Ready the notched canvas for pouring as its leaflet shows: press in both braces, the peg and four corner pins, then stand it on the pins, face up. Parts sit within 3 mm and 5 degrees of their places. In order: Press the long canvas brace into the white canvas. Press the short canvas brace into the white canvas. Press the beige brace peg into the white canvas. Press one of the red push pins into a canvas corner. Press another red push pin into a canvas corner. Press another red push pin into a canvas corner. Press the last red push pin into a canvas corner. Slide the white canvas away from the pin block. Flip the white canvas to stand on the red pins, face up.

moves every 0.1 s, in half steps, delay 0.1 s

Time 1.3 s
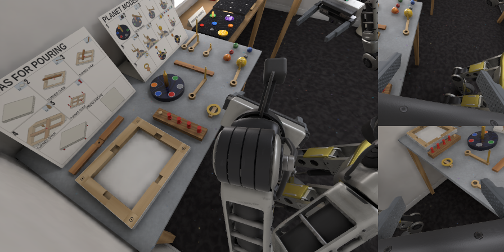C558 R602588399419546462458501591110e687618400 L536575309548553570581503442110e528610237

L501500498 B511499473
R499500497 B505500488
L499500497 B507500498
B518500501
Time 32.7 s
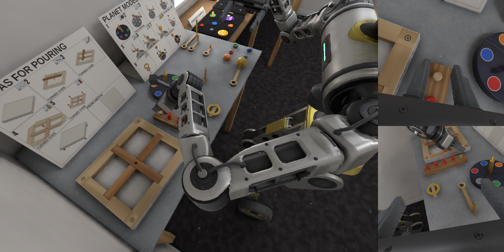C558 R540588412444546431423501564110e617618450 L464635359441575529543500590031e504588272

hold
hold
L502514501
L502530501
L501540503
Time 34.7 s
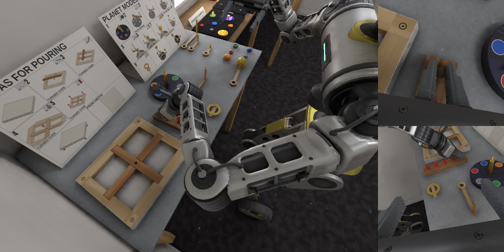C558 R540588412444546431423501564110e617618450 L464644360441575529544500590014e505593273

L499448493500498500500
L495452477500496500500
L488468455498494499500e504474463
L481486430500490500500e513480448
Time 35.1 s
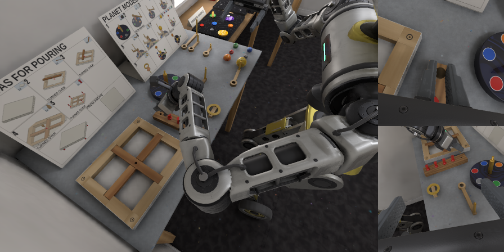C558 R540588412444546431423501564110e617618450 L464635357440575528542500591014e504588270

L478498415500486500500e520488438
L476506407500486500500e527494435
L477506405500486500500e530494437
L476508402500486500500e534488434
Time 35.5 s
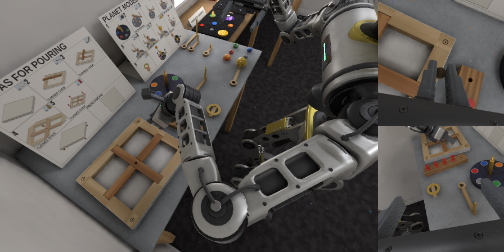C558 R540588412444546431423501564110e617618450 L460633340438575523534500594014e508585257

L475506404500486500500
L477506405500486500500
L479508409498486499500
L482514421500488500500
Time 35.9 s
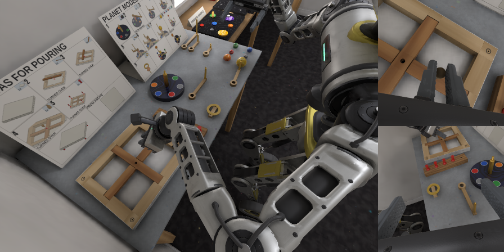C558 R540588412444546431423501564110e617618450 L454634319436575516524500597014e516583244

L484518439500490500500
L489520462
L495516484
L500510496
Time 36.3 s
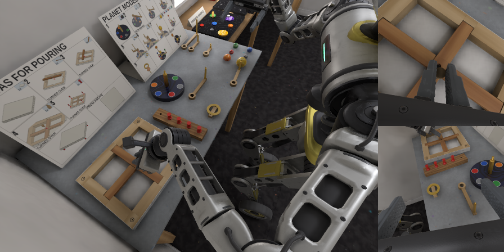C558 R540588412444546431423501564110e617618450 L451638306435575512517500598014e521582238

hold
hold
L491502504
L482504508
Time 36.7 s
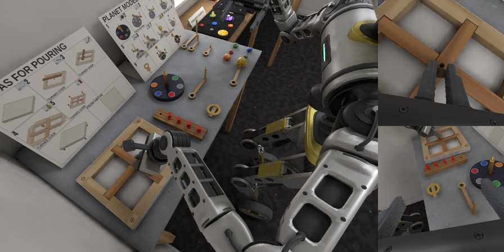C558 R540588412444546431423501564110e617618450 L451639305435575512517500598014e521583237

L481506510
L484504507
L489504503
L495506502
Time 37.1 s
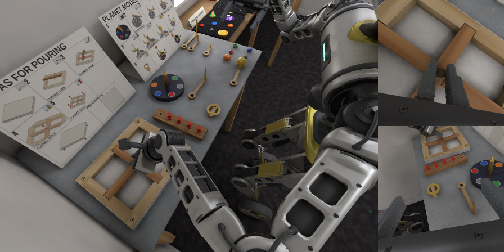C558 R540588412444546431423501564110e617618450 L447640307435575512518500598014e519584240

L497510501
L500514500
L500516500
L500522500
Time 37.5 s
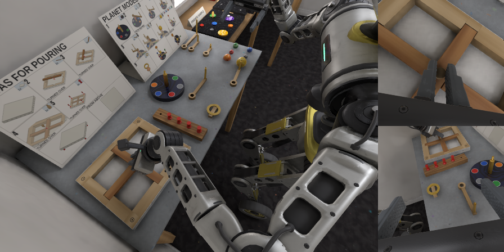C558 R540588412444546431423501564110e617618450 L446642307435575512517500598014e519584241

L500522500
L502522501
L502528501
L502530501e497504505
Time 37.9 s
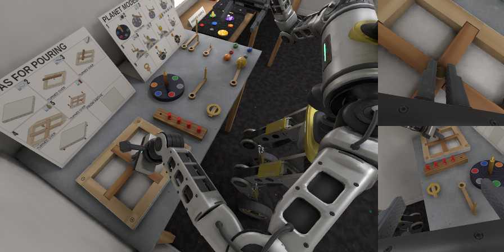C558 R540588412443546431423501564110e617618450 L446644307434574512517500598014e519585241

L502524501e497502505
L502522501e495498504
L502514501e495498504
L502504501e499502502
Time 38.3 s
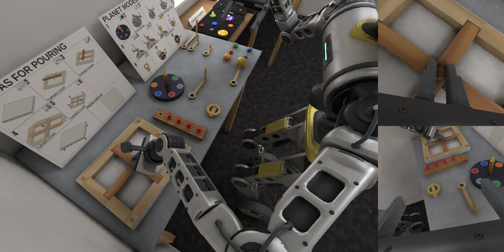C558 R540588412443546431423501564110e617618450 L446645307434574512517500598014e519585241

L502496501e500498500
L502490501
L500488500
hold
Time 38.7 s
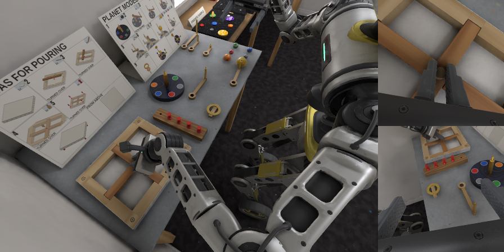C558 R539588412444546431423501564110e617618450 L447645307436576511518500598014e518584241

hold
hold
L500502500
L500506500500500500515
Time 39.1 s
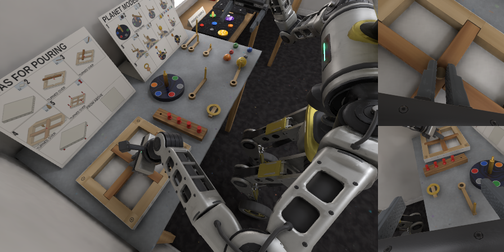C558 R540588412444546431423501564110e617618450 L446644307436576511517500598014e519584241

L502506501
hold
hold
hold
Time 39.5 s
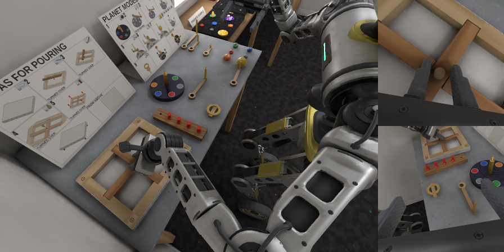C558 R540588412444546431423501564110e617618450 L446645307435576512517500598029e518584241

L504492502
L511482506
L528474515500498500500
L549474527
L568476538499496497500
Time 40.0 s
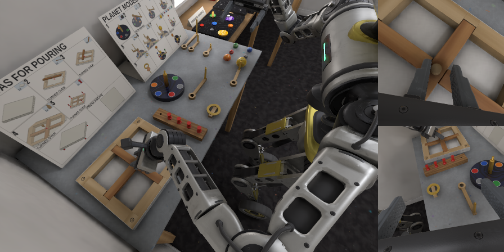C558 R540588412444546431423501564110e617618450 L449641309436576511517500599029e519584241

L581482544
L588484548499496497500
L589486549500496496500
L588486548500496496500e474506538
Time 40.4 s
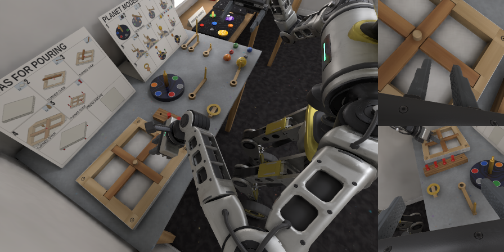C558 R540588412444546431423501564110e617618450 L466637318436577509515500599029e517585243

L588490548498496495500
L588492548497496496500
L588494548500496496500
L582498545500496496500
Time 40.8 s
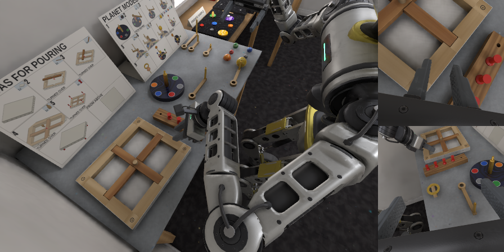C558 R540588412444546431423501564110e617618450 L485634328438578507512500599029e511587252

L574504540e472514571
L551508528499498497500e479500555
L528506515e488496534
L512506507e494496515
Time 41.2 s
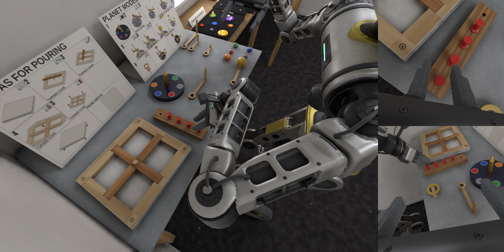C558 R540588412444546431423501564110e617618450 L501634336440580506509500600029e506590266

Le499498506
hold
hold
L500512500
